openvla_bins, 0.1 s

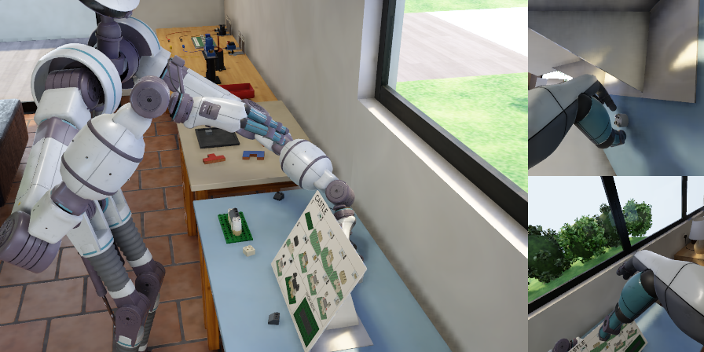R -17 -106 1304, 57 28 77, 76 16 -63, 119, tips 21 -14 152, 30 130 154, 6 130 155. L 292 302 1815, 52 85 12, 48 -40 78, 32, tips 21 -22 153, 21 -94 154, 9 -55 93. Base. Camera 1135, 0 -89 -46

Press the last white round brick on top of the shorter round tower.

128 128 128 128 128 128 255 128 128 128 128 128 128 128 128 128 128 128 128 128 128 128 67 128 128 128 128 128 128 128 128 128 128 128 128
